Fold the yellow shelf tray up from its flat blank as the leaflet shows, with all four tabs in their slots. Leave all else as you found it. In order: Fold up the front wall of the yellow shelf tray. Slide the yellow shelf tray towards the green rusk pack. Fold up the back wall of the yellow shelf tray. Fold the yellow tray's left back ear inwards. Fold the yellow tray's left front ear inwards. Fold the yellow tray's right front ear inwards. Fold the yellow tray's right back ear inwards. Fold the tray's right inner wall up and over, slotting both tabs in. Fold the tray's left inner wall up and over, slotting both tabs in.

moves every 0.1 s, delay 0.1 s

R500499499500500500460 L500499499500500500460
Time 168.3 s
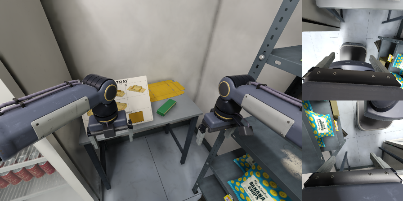C539 R561614325500600500403500476110e574544249 L469612321500600499597500524110e432542254

R498500501500496500460 L501500501500502500460
R494502505500490500460 L503501505500506500460
R490504511500482500500 L505503511500510500500
R487505515500475500460 L507505515500514500460
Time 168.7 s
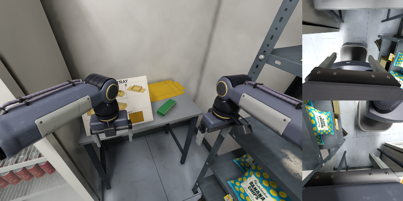C539 R559615328500600500407500462089e575544252 L471612324500600499599500516086e433542256

R485507517500471500460 L509506517501517500460
R484507518501470500460 L509506517501518500460
R484507518501470500460 L509505517500517500460
R485506517500470500460 L509505517500517500460
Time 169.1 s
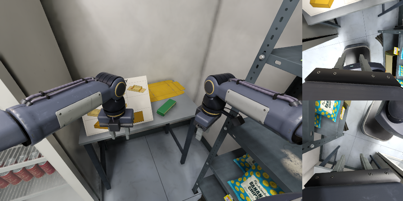C539 R553618336500600500431500427031e574543262 L475615331500600499600500492029e437544264

R485507517500469500469 L510506517500517500471
R485507517501470500500 L509506517501517500500
R484507517501470500500 L508505517501517499500
R484506518500470500500 L509505518500518499500
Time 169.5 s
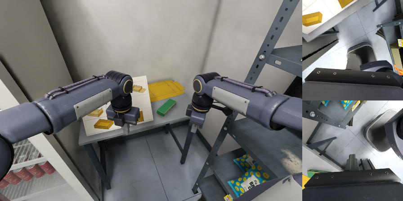C539 R546621343500600500469500405000e572543272 L479618339500600500594500467000e439547272

R484507518500470500500 L510505517500517500500
R484507518500470500500 L509506517501517500500
R484506517501469500500 L509505517501517500500
R484506518501469500500 L509505518500517500500
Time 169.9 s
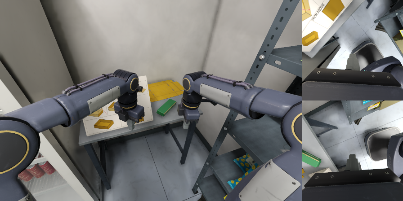C540 R541624350500600500507500400000e570544279 L482620345500600500585500447000e442550278

R485507518500470500500 L510505517500518500500
R485508518500470500500 L509506518501518500500
R486506515500474501500 L507505515501515500500
R489504511500479501500 L506504511500511500500
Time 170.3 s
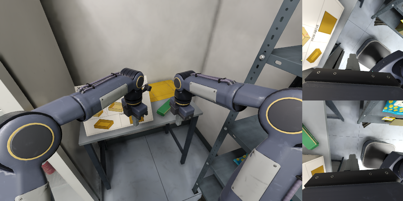C540 R534627359500600500553500415000e567548291 L487623354500600500567500426000e446556287

R493502506501487500500 L503502506500507500500
R497500502 L501500502
hold
R500499499500500500500
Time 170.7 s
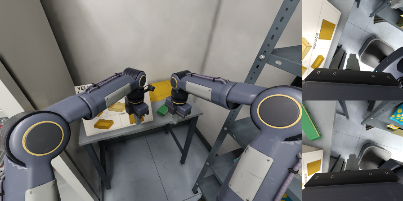C540 R532628361500600500562500422000e566548293 L488623355500600500562500422000e447558289

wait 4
R499498498 L499498498
hold
hold
hold
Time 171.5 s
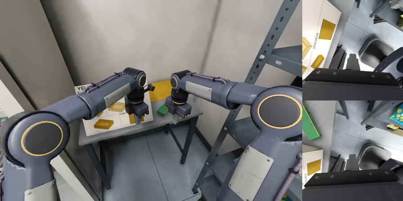C540 R532628360500600500562500422000e567548293 L488623355500600500562500422000e447558289

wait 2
R499501498499500500500
R499503498e494499502
R499504498498499500500e490498501
R498504497498499500500e487497501
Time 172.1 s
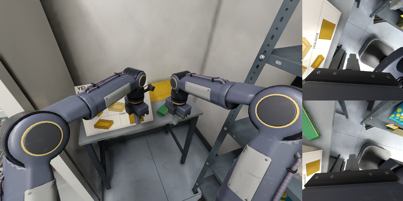C540 R532629360500600498563499422000e564548293 L488623355500600500562500422000e447558289

R498505497498499500500e485497501
R498504497498500500500e483497500
R498503497e482497499
R499501498499500500500e481496498
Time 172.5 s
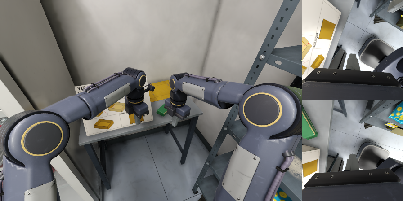C540 R531631359500600495563496422000e558546293 L488623355500600500562500422000e447558289

Re480495497
R500497500501500500500e480495495
R501495501502500499500e481496493
R501494501502500499500e484497493
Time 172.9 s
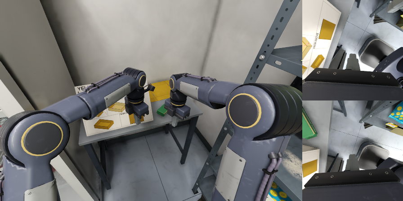C540 R532631359500600496563497422000e550544290 L488623355500600500562500422000e447558289

R501493501503501500500e486497493
R501493501e489497494
R501494500502500500500e491498495
R500496500e494499497
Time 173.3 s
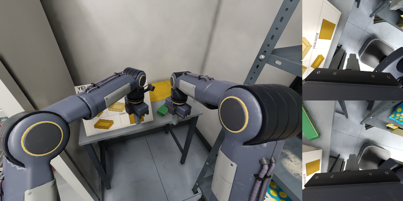C540 R532628360500600499562499422000e546543288 L488623355500600500562500422000e447558289

R500498500501500500500e497500499
hold
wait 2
R499498499 L500498499
R499493499e499494501 L500493499e500494500
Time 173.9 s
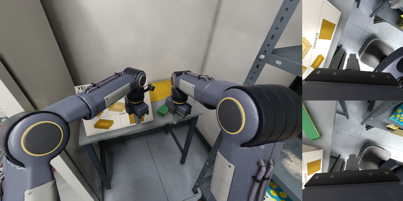C540 R532628360500600500562500422000e545543287 L488623355500600500562500422000e447558289

R500487499e499487501 L500487499e499487501
R500481499e499481501 L499481499e499481501
R500477499e499479501 L499477499e500479500
R499472499e500478500 L500473499e501478500
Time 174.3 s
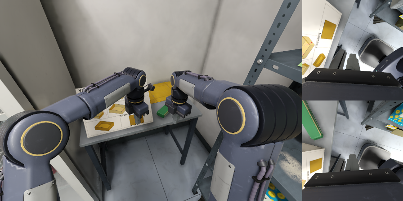C540 R532628360500600500562500422000e545542287 L488623355500600500562500422000e447557288

R500472499e500478500 L500473499e500478500
R500476499e500478500 L500476499e500479500
R500479499e499479501 L499478499e500479500
R499478498e499479501 L499478499e500479500
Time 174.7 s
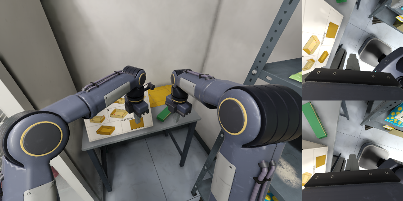C540 R532626360500600500562500422000e545542287 L488621355500600500562500422000e447556288

R499478498e499479501 L500478499e500479500
R500477499e500479501 L500478499e500479501
R500477499e499479501 L500478499e500479501
R500477499e499479501 L499478499e500479500
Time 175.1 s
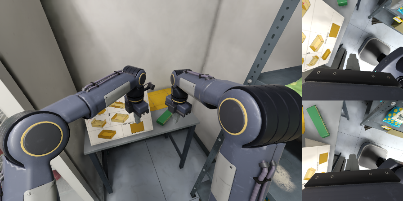C540 R532626360500600500562500422000e545543287 L488621355500600500562500422000e447558288

R499479499e499479501 L499478499e500479500
R500480499e499479502 L500479499e499479501
R500478499e499478501 L500478499e499478501
R500477499e499479501 L500478498e500479500
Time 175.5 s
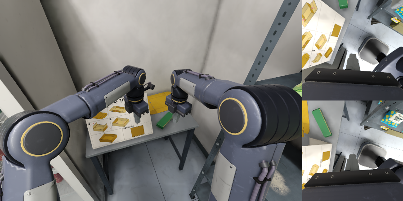C540 R532626360500600500562500422000e545542287 L488621355500600500562500422000e447557288

R499477499e499479501 L500478498e500479500
R499480498e499479501 L499480499e500479501
R499485499e498479503 L499484499e499480502
R500490499e498487503 L500490499e499487501
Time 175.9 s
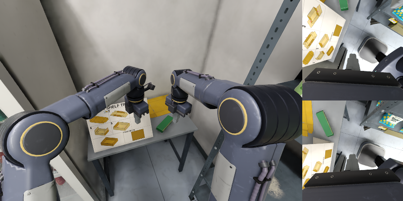C540 R532627360500600500562500422000e545542287 L488622355500600500562500422000e447557288

L500496499
hold
hold
hold
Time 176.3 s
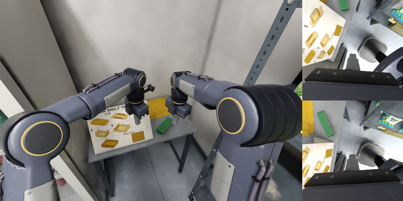C540 R532628360500600500562500422000e545543287 L488623355500600500562500422000e447558288

hold
B501500500
B508499497
B518497493
B530494488
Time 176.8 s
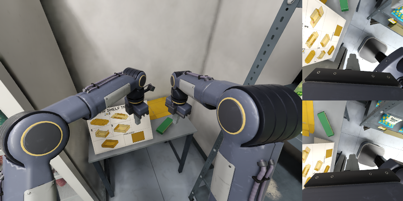C539 R532627361500600500562500422000e545543289 L488623356500600500562500422000e447558291

B541492484
B550490481
B558489478
B563487476
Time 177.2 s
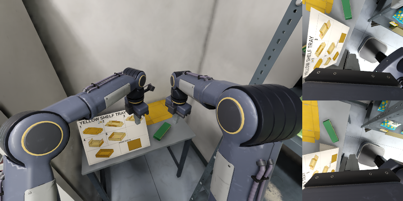C539 R532628361500600500562500422000e545543291 L488623356500600500562500422000e447558293

B567487475
B566487475
B565487475
B562487476
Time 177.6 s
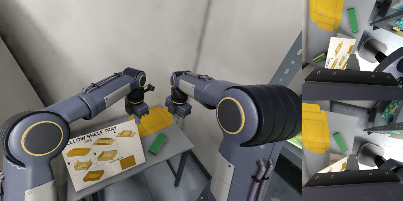C540 R532628360500600500562500422000e546543290 L488623355500600500562500422000e447558293

B554489479
B547491482
B538493485
B526495490
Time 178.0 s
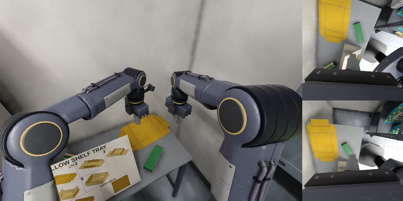C540 R532628360500600500562500422000e545543288 L488623355500600500562500422000e447558290

B514498495
hold
hold
B501499499
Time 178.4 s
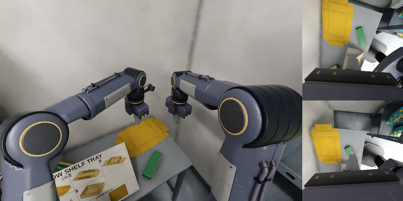C540 R532628360500600500562500422000e545543286 L488623354500600500562500422000e447557288

B503499498
B505499498
B505499498
B506499498
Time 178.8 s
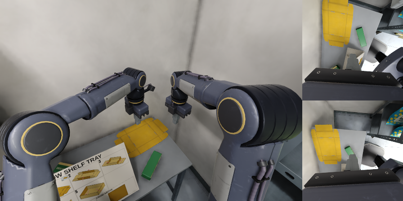C540 R532628360500600500562500422000e545543287 L488623355500600500562500422000e447558289

B507499498
B508499497
B508498497
B509498497
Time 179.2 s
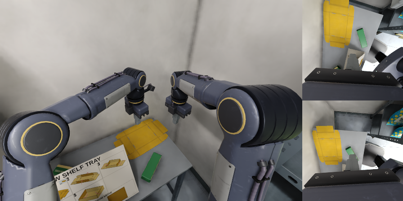C540 R532628360500600500562500422000e545543287 L488623355500600500562500422000e447558289

B510498496
B510498496
B510498496
B511498496
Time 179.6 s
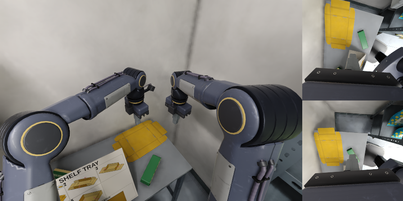C540 R532628360500600500562500422000e545543287 L488623355500600500562500422000e447558289

B511498496
B511498496
B510498496
B510498496
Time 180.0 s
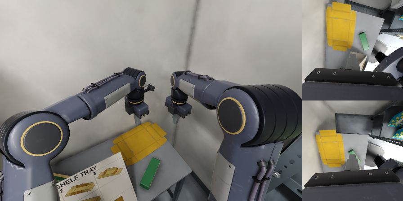C540 R532628360500600500562500422000e545543287 L488623355500600500562500422000e447558289

B510499496
B511499496
B510498496
B509498496
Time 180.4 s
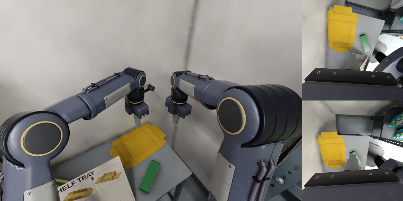C540 R532628360500600500562500422000e545543287 L488623355500600500562500422000e447558289

B508498497
B508499497
B507499498
B506499497
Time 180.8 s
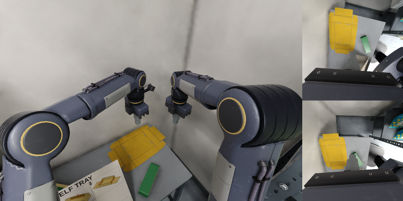C540 R532628360500600500562500422000e545543287 L488623355500600500562500422000e447558288

B505499498
B504499498
B503499499
B502500499
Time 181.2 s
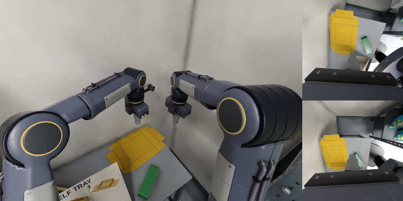C540 R532628360500600500562500422000e545543287 L488623355500600500562500422000e447558289

hold
hold
B501499500
B502499499
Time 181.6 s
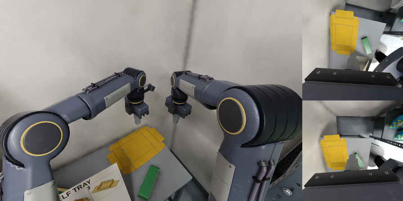C540 R532628360500600500562500422000e545543287 L488623355500600500562500422000e447558289

B503499499
B504500499
B505500499
B505499498
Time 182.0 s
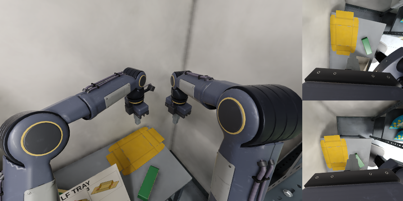C540 R532628360500600500562500422000e545543287 L488623355500600500562500422000e447558289

B505499498
B505499498
B505499498
B504499498
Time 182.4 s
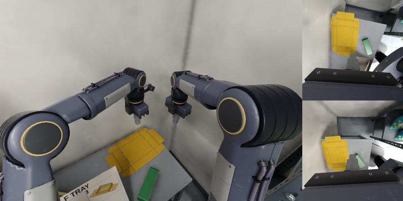C540 R532628360500600500562500422000e545543287 L488623355500600500562500422000e447558289

B503499499
B503500499
hold
hold
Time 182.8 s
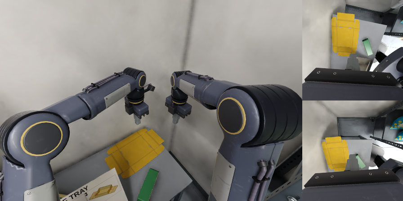C540 R532628360500600500562500422000e545543287 L488623355500600500562500422000e447558288

hold
hold
hold
R499501499 L499501500
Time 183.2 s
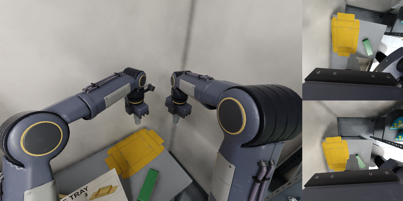C540 R532628360500600500562500422000e545543287 L488623355500600500562500422000e447558288

R496508497 L498509502
R492518495499501499500 L497519506500500499500
R487531493 L495533511500500498500
R484539492499501499500 L493542515500500497500
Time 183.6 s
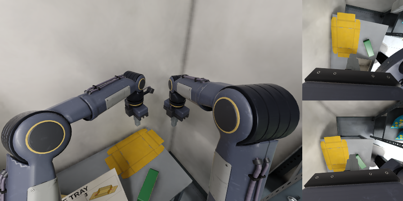C540 R529635359501600499562499421000e542544289 L487631358501600500562499422000e446560292

R483543491499501499500 L492547516
R482544491498501499500e475510517 L492547516500500498500
R482543491498501499500 L493546516500500497500
R482543491499501499500 L493546516500500497500
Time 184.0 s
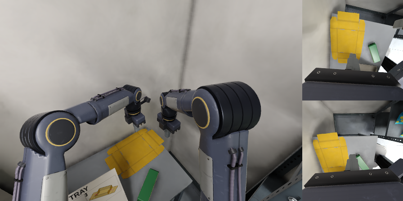C540 R522654356503600496561495421000e533548296 L484651365505600499562496422000e445569300

R482543491499501499500 L494545516501500498500
R482543491499501499500 L493546516501500498500
R482544490499501499500 L492547517500500497500
R483542491499501499500e473523520 L493545517500500497500
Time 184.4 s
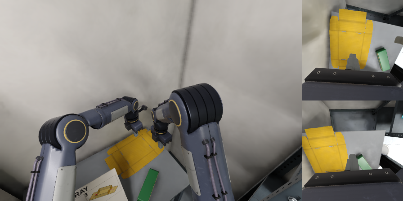C540 R514673352504600494559493420000e524555305 L481671372508600499562494422000e445582308

R483543491498501499500 L494546516
R483541492499501499500 L493545515501500498500
R486535493499501499500 L494538513
R490524495 L496525509500500498500
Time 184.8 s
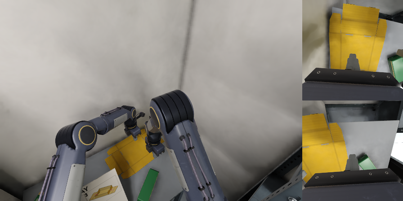C540 R508690349506599492558490419000e514566312 L478689379511599499562492422000e445597314

R495513496 L499513504
hold
hold
hold
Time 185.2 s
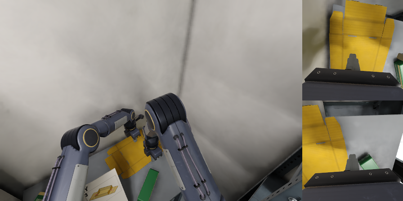C540 R506694348506599492558490419000e512568314 L478693380513599498562491422000e445600316

R499511500 L500511500
R499522500 L499522500
R500523499 L499524499
R500515499 L500514499
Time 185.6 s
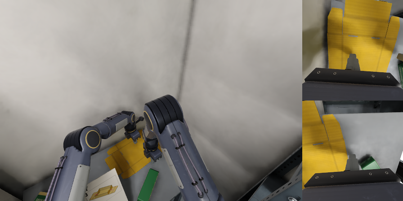C540 R506701348506599491558490419000e511573317 L478700380513599498562491422000e445605316

R500509499 L501510498
R500507499 L500509499
L500508499
hold
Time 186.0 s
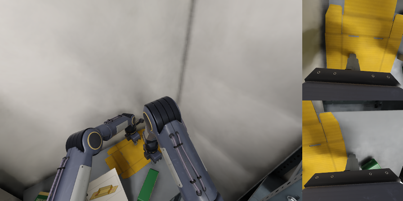C539 R506703349506600492558490419000e510574319 L478702381512599499562491422000e446607318

hold
R499503501
R497501503
R495500505e494504499
